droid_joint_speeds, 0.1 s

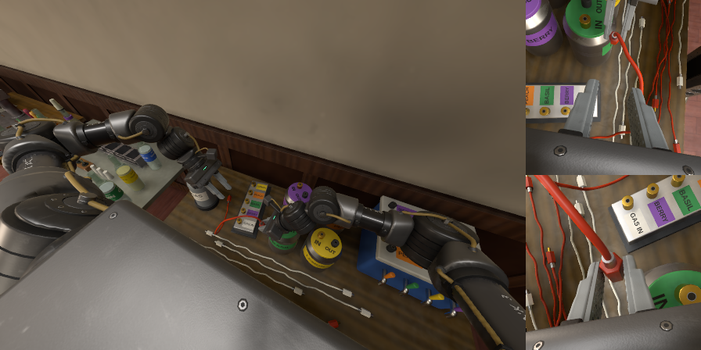R joints 63 0 -96 96 -50 -26 80, 363 163 975, -1 55 -84, 100 1 -1, 21. L joints 38 78 -43 130 -63 14 49, 353 311 1117, 4 -62 -79, -100 -2 -4, 31. Torso joints 919. Base. Camera 118 37 1610, 56 30 -77, 47 -88 0

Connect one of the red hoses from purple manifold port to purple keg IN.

[0.04, 0.18, 0.04, 0.23, -0.07, -0.01, 0.06, 1.00, -0.07, 0.06, -0.06, -0.15, -0.10, -0.24, -0.84, 0.72, -0.001, 0.000, 0.000, 0.00]
